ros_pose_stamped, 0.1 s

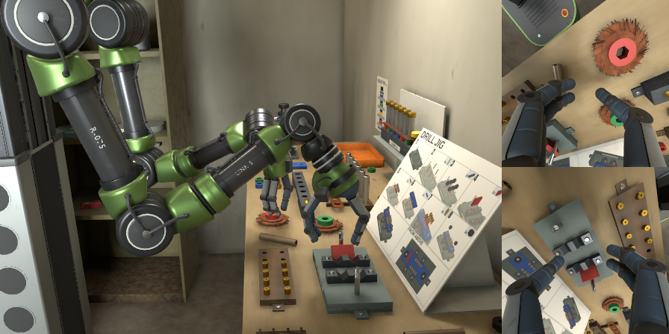R 551 -139 125, 1 2 -100, -92 40 0, 62, tips 0 -41 146, 12 39 147, -12 39 147. L 464 155 71, 0 -6 -100, 61 79 -5, 29, tips 0 24 146, 12 -23 146, -12 -22 146. Base. Camera 372 -987 531, 2 96 -29, 100 -3 -4
right_pose: {position: {x: 0.5515, y: -0.1390, z: 0.1249}, orientation: {x: -0.547, y: 0.837, z: 0.006, w: 0.007}}
right_gripper: {position: 0.0624}
right_thumb: {thumb_x: 0.0000, thumb_y: -0.0406, thumb_z: 0.1459}
right_index: {index_x: 0.0115, index_y: 0.0390, index_z: 0.1471}
right_middle: {middle_x: -0.0115, middle_y: 0.0388, middle_z: 0.1468}
left_pose: {position: {x: 0.4636, y: 0.1549, z: 0.0713}, orientation: {x: 0.321, y: 0.947, z: -0.030, w: 0.012}}
left_gripper: {position: 0.0293}
left_thumb: {thumb_x: 0.0000, thumb_y: 0.0238, thumb_z: 0.1456}
left_index: {index_x: 0.0115, index_y: -0.0228, index_z: 0.1465}
left_middle: {middle_x: -0.0115, middle_y: -0.0224, middle_z: 0.1463}
base: {forward: 0.0000, left: 0.0000, turn_left: 0.000}

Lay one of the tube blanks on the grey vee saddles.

right_pose: {position: {x: 0.5237, y: -0.2058, z: 0.1317}, orientation: {x: -0.499, y: 0.866, z: 0.003, w: 0.004}}
right_gripper: {position: 0.0622}
right_thumb: {thumb_x: 0.0000, thumb_y: -0.0406, thumb_z: 0.1460}
right_index: {index_x: 0.0115, index_y: 0.0395, index_z: 0.1472}
right_middle: {middle_x: -0.0115, middle_y: 0.0395, middle_z: 0.1468}
left_pose: {position: {x: 0.4568, y: 0.1056, z: 0.0615}, orientation: {x: 0.284, y: 0.958, z: -0.041, w: 0.016}}
left_gripper: {position: 0.0297}
left_thumb: {thumb_x: 0.0000, thumb_y: 0.0237, thumb_z: 0.1457}
left_index: {index_x: 0.0115, index_y: -0.0228, index_z: 0.1462}
left_middle: {middle_x: -0.0115, middle_y: -0.0225, middle_z: 0.1461}
base: {forward: 0.0001, left: -0.0001, turn_left: 0.000}
